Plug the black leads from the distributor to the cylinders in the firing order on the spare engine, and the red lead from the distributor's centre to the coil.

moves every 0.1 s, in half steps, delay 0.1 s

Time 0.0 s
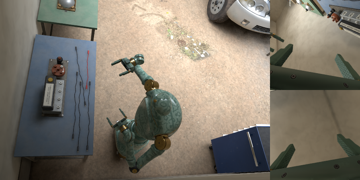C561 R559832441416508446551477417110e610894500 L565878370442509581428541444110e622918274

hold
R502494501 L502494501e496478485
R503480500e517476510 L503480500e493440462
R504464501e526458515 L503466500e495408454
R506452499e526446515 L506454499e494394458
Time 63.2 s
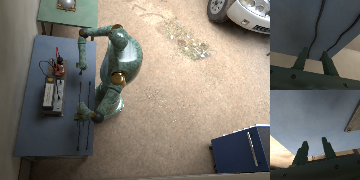C561 R491963519489584553402500481035e490876550 L504961360505584445600500508037e535861354

B499521500
L501502496 B499529501
B498536501
B498541501
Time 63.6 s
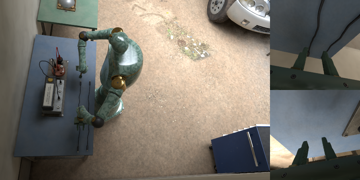C561 R492963509489584553402499480035e491876542 L506961350505584445600500508037e536861346

B498543501
B498544501
B498543501
B498540501
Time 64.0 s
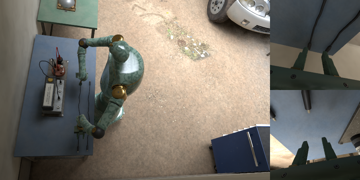C561 R494963489489584553402500480035e493876523 L508961330505584446600500509037e539861327

B498535501
B499529500
B499522500
B499512500
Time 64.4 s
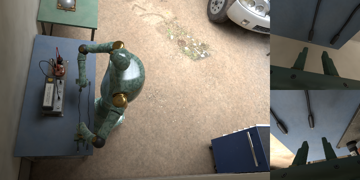C561 R495963474489584553402499480035e494876507 L510961315505584446600500509037e541861311

hold
hold
hold
hold
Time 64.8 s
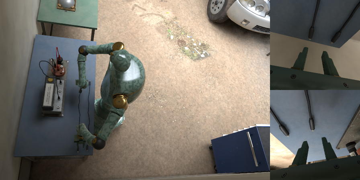C561 R495963473489584553402499480035e495876504 L510961314505584446600500509037e541861308

hold
hold
hold
R500506503500502500500 L494506498500500500497
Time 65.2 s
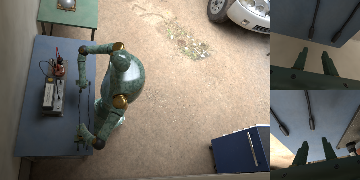C561 R495963473489584553402500480035e495876504 L510961314505584446600500509037e541861308

R501516506500504500490 L488516493500500500489
R501528506500510500500 L484528491500502500500
R502538507500516500491 L482538491500504500497
R502542507500514500500 L485542494
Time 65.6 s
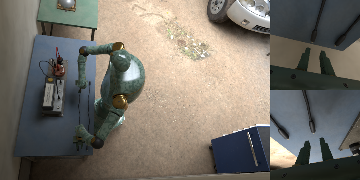C561 R496969474493584554401500487022e497881504 L507967312505584445600500508023e538865311

R501540506500508500500 L491540496
R500536503 L498538496
R500530500 L500532497
R500526500 L498526499
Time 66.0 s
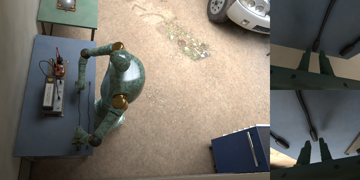C561 R496976475495584554400500491022e499885503 L506975311504584445600500507023e536869314

R502520501 L500520500
R502512501 L500510500
hold
hold
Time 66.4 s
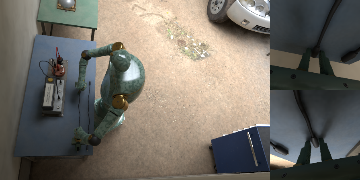C561 R496980475495584554400500491022e501888502 L505979311504584446600500507023e534872316

R500500500500500500478 L500498500500500500478
hold
hold
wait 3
R500484500495504504500 L499486504505498504500
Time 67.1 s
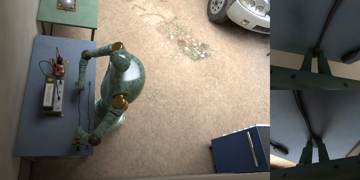C561 R496980475495584554400500491014e501888502 L505979311504584446600500507015e534872316

R500468500489506504500 L500470510510494507500
R499448502482510507500 L498452519516490512500
R498434506476514512500 L493438525521486516500
R496426509472514514500 L492430534524482518500
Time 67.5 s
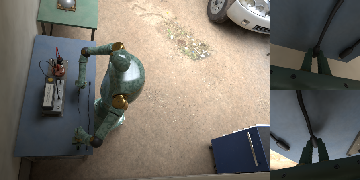C561 R495973475494588548400496496014e499884509 L505973313502588452599504512015e539867311

R493424512472516514500 L492430544526482519500
R491428518472518514500 L487434553528482519500
R490434523472516514500 L485438559528482519500
R488436526469516514500 L484440568526482519500
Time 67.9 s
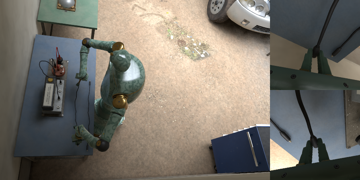C561 R494957478489595529402486510014e500875528 L503958322494595469595515526015e549858304

R487442530469516514500 L483446575526482519500
R486448535472516514500 L483450582528482519500e508484496
R486450535472516514500 L482454587528484519500
R485454536471516515500 L480458590528484519500
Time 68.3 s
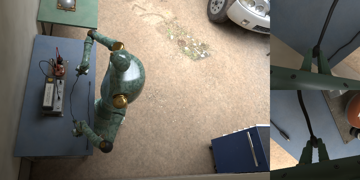C561 R491944484481598509406479526014e510869548 L499946338483598487588521543015e554853302

R484458538469516514500 L480462593526482519500
R484464538470516513500 L480464596526482519500
R484468538470516513500 L478466596527484518500
R485472536472516514500 L478472591527484518500
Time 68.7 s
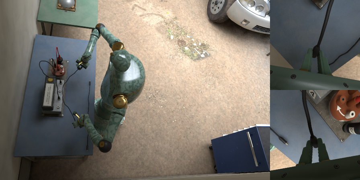C561 R487935492470595491412477542014e526863563 L495937359469595503578524558015e551854303

R486474535475514513500 L482478584524486518500
R486478532478512513500 L483480575522486517500
R485482529479512511500 L485482566519488514500e470520517
R487486530480512510500 L487486560519488514500e471520518
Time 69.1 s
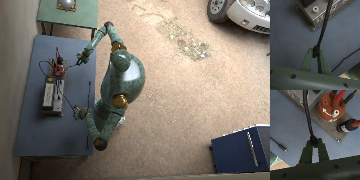C561 R484929499460588476420479556014e545863571 L491932378456588515567521571015e544859307

R487488530479512511500 L487488558519488514500
R488488529479512511500 L485488556520488513500
R489488532479512511500 L485488556520488513500
R485490534475514513500e560512500 L484488558522486517500
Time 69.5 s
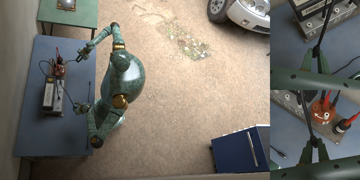C561 R481926506451580467427483566014e558864573 L487929391445580523558517579015e538864311

R483490532472516514500e567536491 L481490561526484519500
R479490524472518514500e564560478 L476492565526482519500
R472492507474518515500e552582464 L468494569526482519500
R462498474475516513500e527610445 L453498575522484517500
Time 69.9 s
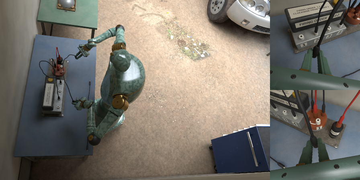C561 R477924512439567458437490577014e571870572 L483927405432567529546508588015e533875318

R451502443479512511500e499630422 L440506580518488516500
R441506425487506508500e471630405 L431514578512494511500
R439510418493502502500e450612397 L429522574505498504500
R437516417e441596393 L425532569
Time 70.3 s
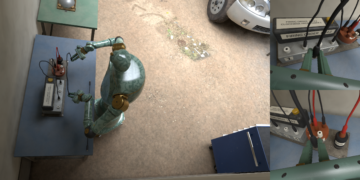C561 R467924503430555455445498583014e571896556 L471928422423555531538500593015e525887333

R438522423e438572400 L424542563500500500500
R443530437 L431550551
R450536450 L441554538e477506560
R467534470 L460548523e486504542
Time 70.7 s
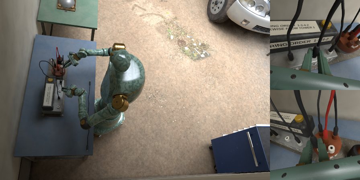C561 R453929486430554454445499583014e558912535 L455937436422554531537499593015e517890350

R484526485 L478534509e495504524
R495516496 L493520502
hold
R502500501 L501500498
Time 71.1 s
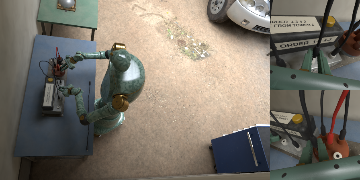C561 R448935482430554454445499583014e554914530 L449945439422555531537499593015e515891357

hold
hold
hold
hold
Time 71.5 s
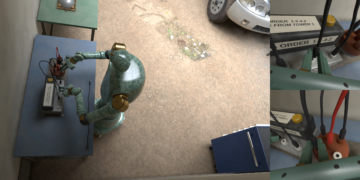C561 R448935482430555455445499584014e554914530 L449945439422555531537499593015e515891357

hold
hold
hold
hold
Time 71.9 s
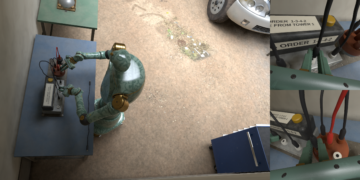C561 R448935482430555455445498584014e554914530 L449945439422555531537500593015e515891357

hold
hold
hold
hold
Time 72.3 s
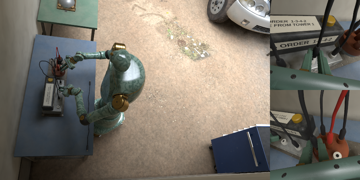C561 R448935482430555455445498584014e554914530 L449945439422555531537500593015e515891357

R500504500 L500504500
R500510500 L500508500499500502500
R501514498498500499500 L500514500
R501516498 L500516500500500503500
R500516500 L501516498
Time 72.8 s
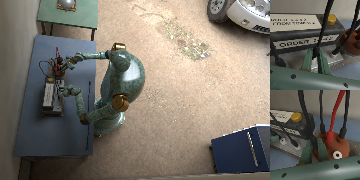C561 R448938482430555454445499584014e554914529 L449947439422554531537500593015e516893358

R502514501 L501516498
R503512500 L500512500
R502512501 L501510498
R500510500 L500510500498500499500
